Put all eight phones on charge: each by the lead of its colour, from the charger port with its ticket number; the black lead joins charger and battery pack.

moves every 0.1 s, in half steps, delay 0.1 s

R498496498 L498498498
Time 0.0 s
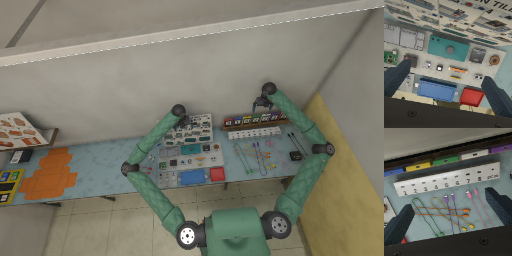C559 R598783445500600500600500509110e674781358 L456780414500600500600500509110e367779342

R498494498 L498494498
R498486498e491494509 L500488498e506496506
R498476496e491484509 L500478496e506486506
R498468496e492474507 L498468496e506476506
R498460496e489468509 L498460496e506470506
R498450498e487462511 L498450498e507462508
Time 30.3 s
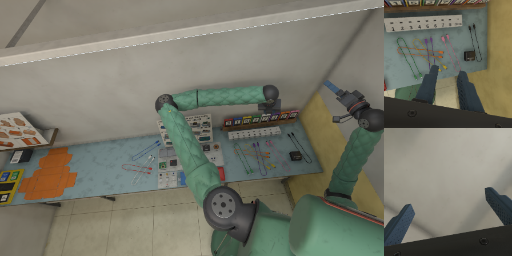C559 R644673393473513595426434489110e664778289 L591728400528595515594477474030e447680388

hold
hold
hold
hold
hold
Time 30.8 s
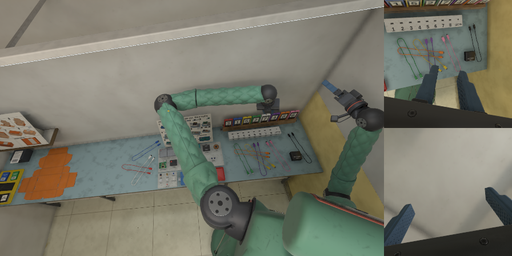C559 R641673394473514595426434489110e665778288 L589728401528595514593476474030e448680388

hold
hold
hold
E502506
R502498495 E507526
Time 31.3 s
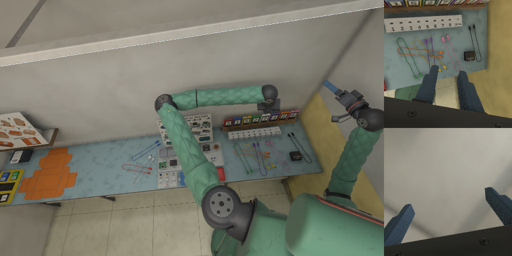C559 R642673394473514595426434489110e665778288 L589728401528595514593476474030e448680388

E515556
E523590
E531619
E536640
E539650
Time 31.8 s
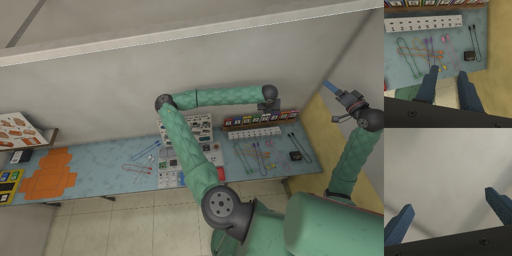C559 R642673394473513595426434489110e665778288 L589728401528595514594476474030e448680388

E539648
E535634
E529612
E521580
E512546
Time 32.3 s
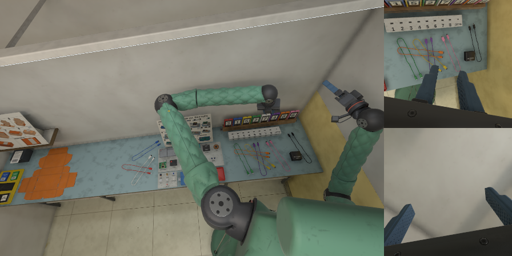C559 R642673394473514595426434489110e665778288 L589728401528595514593476474030e448680388

hold
hold
hold
hold
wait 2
L510510497
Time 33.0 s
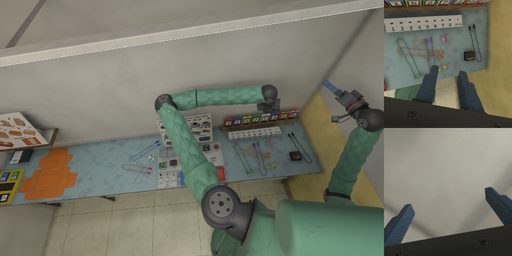C559 R642673394473514595426434489110e665778288 L589728401528595514593476474030e448680388

L518524496500504502500
L530548496501512506500
L540568499503520512500
L546586498505538522500e584524530
L548594496506554532500e605518534
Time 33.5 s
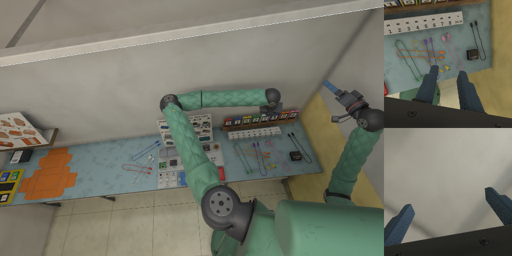C559 R642673394473514595426434489110e665778288 L595738401525596513592481466030e455684391

L546594496507566537500e615514533
L544594497509572541503
L540592497509572543500
L538596495507574543500
L534596496507574541495e628516511
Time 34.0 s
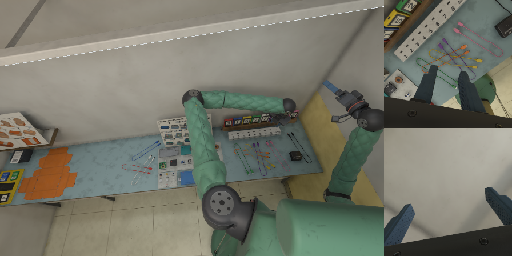C559 R642673394473514595426434489110e665778288 L607766401497599512556512418033e485688399

R500496496 L532596496509574541500
L530598498509574543500
L530602496509576543500
L526600497509574541500e619524486
L524600497507574541500e616526480
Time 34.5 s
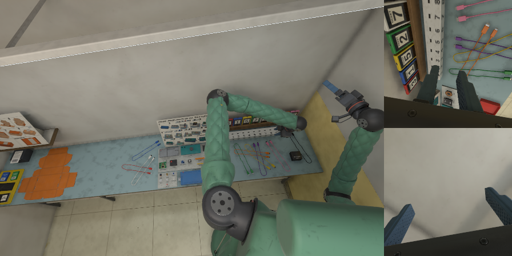C559 R642673394473514595426434489110e665778289 L616794401471591530482526405028e516693400

L520600498507574541500e612534475
L516606496509576543503e607542469
L514606498509570539500e577562469
L512604499506560534500e536602467
L506604497503544524500e512612468
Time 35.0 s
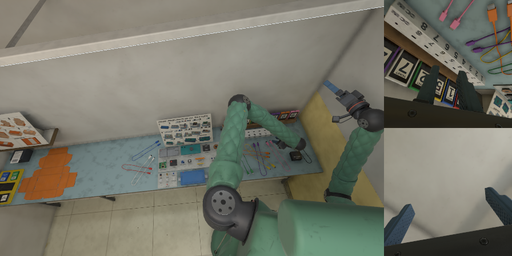C559 R643673394473513595426434489110e665778288 L621822401468575557419510442028e543701394

L500592498502528514496e502600470
L498564498502512504500e493580475
L498542496502504500500e493562479
L498518496
hold
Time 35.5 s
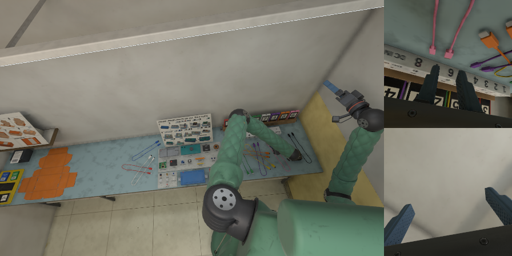C559 R642673394473513595426434489110e665778288 L622843401473570566407500462027e543723387

hold
hold
hold
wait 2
L500498500
hold
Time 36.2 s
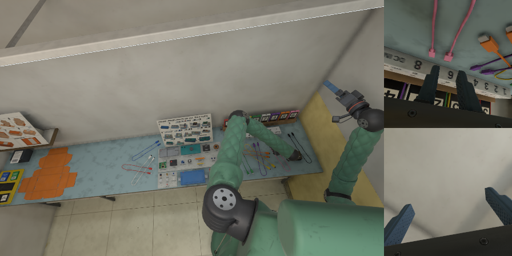C559 R642673394473513595426434489110e665778288 L622844401473570566407500462027e542724387

hold
hold
L495502507
L490508517
L485520530
L484528534500502500500
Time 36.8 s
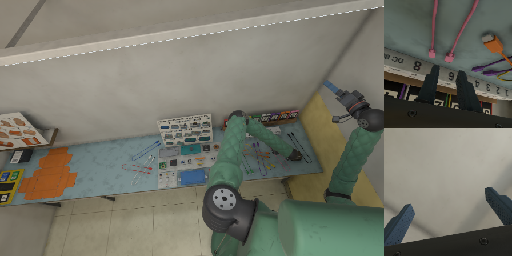C559 R643673394473513595426434489110e665778288 L621846404473570566407500462027e542724387

L485532528
L488530518
L495522509
L498512504
L498506498
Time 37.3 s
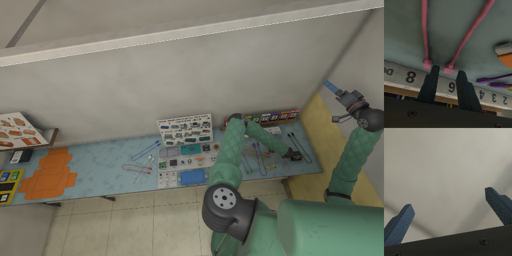C559 R642673394473513595426434489110e665778288 L619853410474570566407500463027e541729385

hold
hold
L500498500500500500473
hold
hold
hold
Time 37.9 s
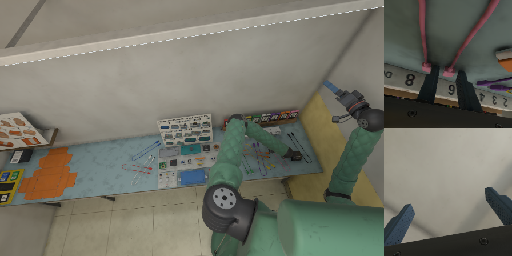C559 R642673394473513595426434489110e665778288 L619855410474570566407500463020e541730385

L498496498
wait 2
L498482498
L498466498500498498500e501484508
L496452502502486486500e488478514
L492446503507470471500
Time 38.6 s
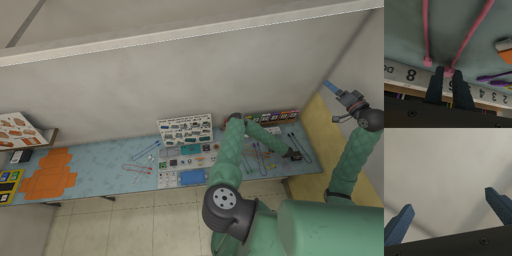C559 R642673394473513595426434489110e665778288 L619852410474571566407501463015e540727386

L491448505509456457500
L490460503512446446500
L489466507513440440500
L487468510513440440500
L487470510513442442500e443528495
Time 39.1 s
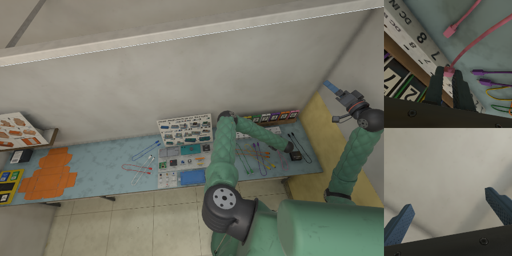C559 R642673394473513595426434489110e665778288 L617841411477575562433534434015e525728390

L485470512515438440500e443528493
L484476514513440440500e442536487
L480478517513440438500e440540483
L478482517515440440500e443540481
L478484519515438440500e447544476
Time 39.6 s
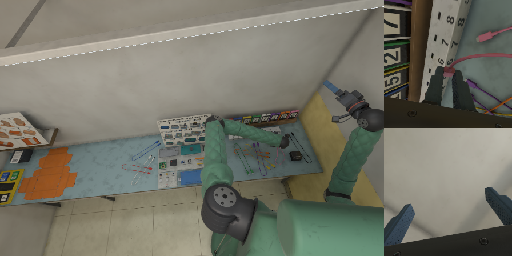C559 R642673394473513595426434489110e665778288 L613834415485578560505562421015e506735388

L478490521513440440500e452546473
L478494521515440440500e456548469
L484506516515440440500e467556464
L490518513515442440500e481562458
L496528515515440440500e491564455
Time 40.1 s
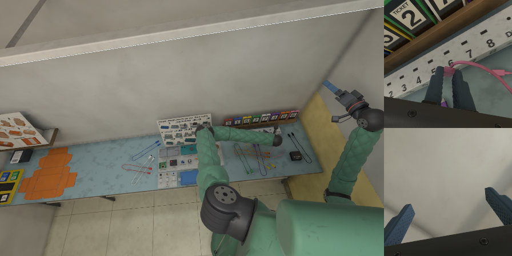C559 R642673394473514595426434489110e665778288 L607831421493576564576546454015e491747380

L500528518513442442500e503562455
L500524536511456454500e512546466
L498518553509470471500e518526482
L500508548504486485500e522510495
L500504534e518502502
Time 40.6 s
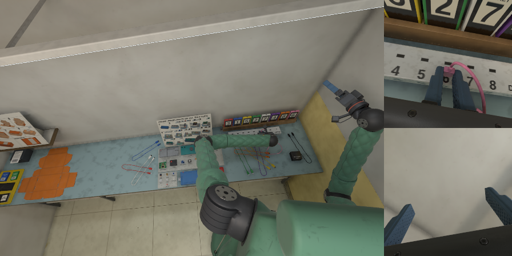C559 R642673394473513595426434489110e665778288 L606839431496571571600501504015e490760371

L498496518e517498504
L500496502500500500500
hold
hold
hold
